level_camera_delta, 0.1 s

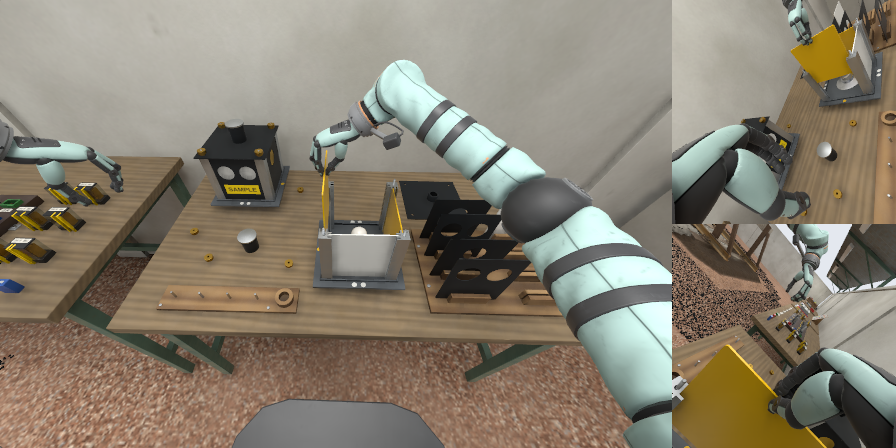R -24 307 435, -19 98 0, -98 -19 1, 0, tips 13 35 103, 17 44 105, 4 44 105. L -411 273 324, 0 100 0, -60 0 -80, 34, tips 13 -16 104, 18 -63 106, 3 -62 105. Base. Head 2 42. Camera 1395, 0 74 67, 100 0 0

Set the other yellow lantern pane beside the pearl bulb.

R501549501500500500500t505536475i498472482m500485491 L500500500500500500501t500500500i500500500m500500500 B500500500 E501500
